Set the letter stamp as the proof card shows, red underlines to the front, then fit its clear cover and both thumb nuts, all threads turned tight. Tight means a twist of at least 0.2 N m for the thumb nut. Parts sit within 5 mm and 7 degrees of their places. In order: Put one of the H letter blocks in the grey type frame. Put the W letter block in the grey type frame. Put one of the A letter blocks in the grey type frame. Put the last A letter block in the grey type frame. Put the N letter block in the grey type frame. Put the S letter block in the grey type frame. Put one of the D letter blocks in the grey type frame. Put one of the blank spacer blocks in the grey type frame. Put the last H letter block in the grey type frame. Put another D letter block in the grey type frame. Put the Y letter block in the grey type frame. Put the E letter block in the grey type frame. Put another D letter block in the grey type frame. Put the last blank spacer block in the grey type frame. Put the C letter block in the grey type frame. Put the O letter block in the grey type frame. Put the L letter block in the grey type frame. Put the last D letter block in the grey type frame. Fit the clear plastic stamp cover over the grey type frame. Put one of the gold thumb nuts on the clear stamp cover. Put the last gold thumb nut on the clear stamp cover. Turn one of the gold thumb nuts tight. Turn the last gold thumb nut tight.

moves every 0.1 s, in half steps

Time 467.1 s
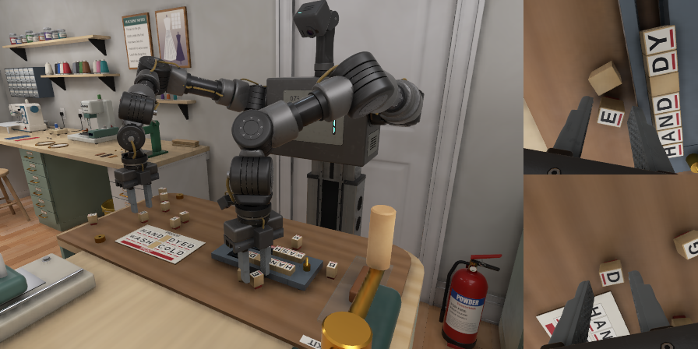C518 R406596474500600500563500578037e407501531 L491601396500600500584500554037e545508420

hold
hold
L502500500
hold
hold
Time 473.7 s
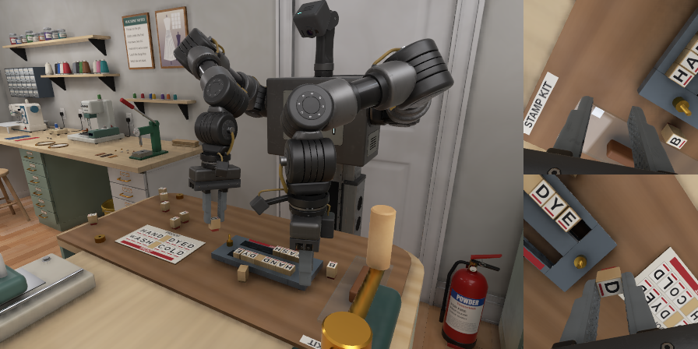C518 R468584427493599489419488443024e453487490 L514590380500600500523500597037e567503409

R563508454502418512500e552526465
R546522466501440510500e535534471
R531534478501460506500e521538475
R513534490500480502500e506532485
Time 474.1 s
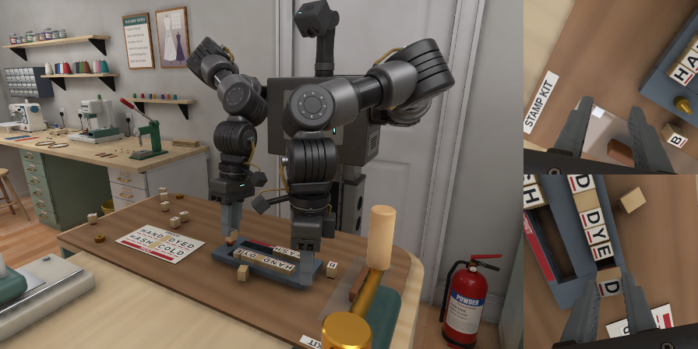C518 R476588421492599487445485418024e461494483 L515589380500600500523500597037e567503409

R504524498e497524492
R500512500e496514497
Re496506499
hold
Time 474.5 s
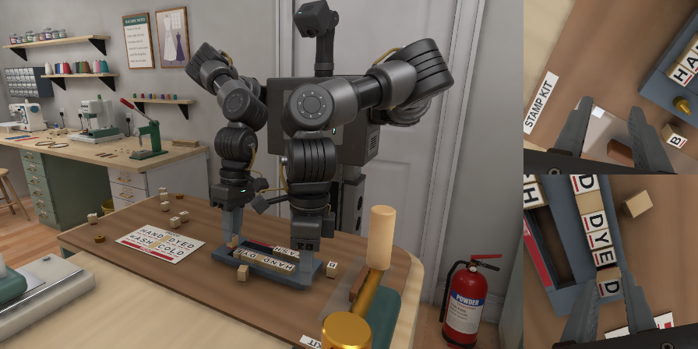C518 R477592420492599487448485416024e461497482 L515589380500600500523500597037e567503409

hold
hold
R500502500
R500506500
R500510500
